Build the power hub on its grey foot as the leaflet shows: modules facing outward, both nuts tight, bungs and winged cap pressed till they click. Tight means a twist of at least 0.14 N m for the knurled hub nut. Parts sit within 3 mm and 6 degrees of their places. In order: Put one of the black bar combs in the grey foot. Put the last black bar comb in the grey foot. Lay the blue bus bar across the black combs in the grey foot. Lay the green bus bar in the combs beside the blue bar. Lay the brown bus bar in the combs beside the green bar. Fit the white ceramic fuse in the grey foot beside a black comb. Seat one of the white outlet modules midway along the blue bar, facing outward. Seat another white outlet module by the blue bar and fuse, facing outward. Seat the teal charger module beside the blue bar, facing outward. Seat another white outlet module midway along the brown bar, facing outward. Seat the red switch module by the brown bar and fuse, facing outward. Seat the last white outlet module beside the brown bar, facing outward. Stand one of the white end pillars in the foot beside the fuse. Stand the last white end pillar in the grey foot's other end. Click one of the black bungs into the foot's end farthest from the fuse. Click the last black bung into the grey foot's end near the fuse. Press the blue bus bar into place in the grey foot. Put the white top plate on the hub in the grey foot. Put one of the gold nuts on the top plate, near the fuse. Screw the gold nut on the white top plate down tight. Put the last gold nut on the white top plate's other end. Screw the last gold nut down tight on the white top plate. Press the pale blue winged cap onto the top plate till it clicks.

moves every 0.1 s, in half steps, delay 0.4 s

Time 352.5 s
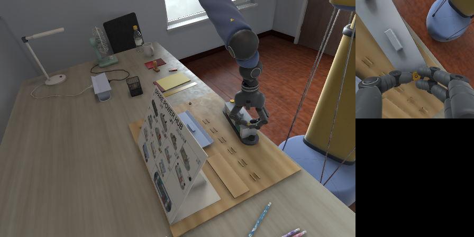C540 R552656409506600498585494448006t500484658i515513659m485512659e513526503

R506498499500598500500
R506500497500596500500
R506500497500598502500
R506498497500598502500e507522503
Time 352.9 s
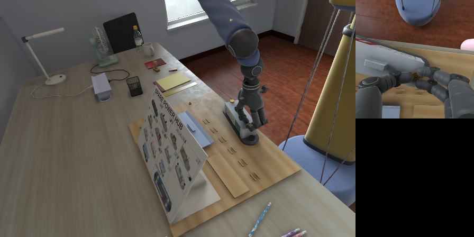C540 R553656409503600495530494405006t500484658i515513660m485512659e515531508

R504498497500596500500
R504498497500596500500
R504498497500592500500e507518493
R502498498500564500500
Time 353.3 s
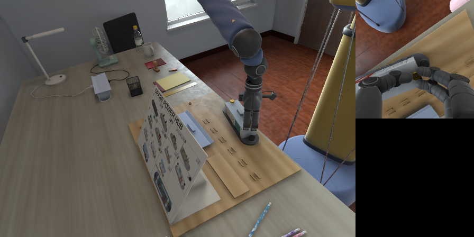C540 R553657409498600495461494408006t500484658i515513659m485512659e516536509

hold
R502498500500506500500
hold
hold
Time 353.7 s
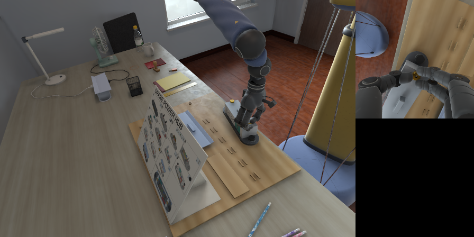C540 R554657409496600497416495446006t500484658i515513659m485512659e518539507

hold
Rt500502499i500499499m500500499
Rt500497500i500504500m500505500
Rt500492502i500508501m500509501
Rt500492502i500509501m500509501
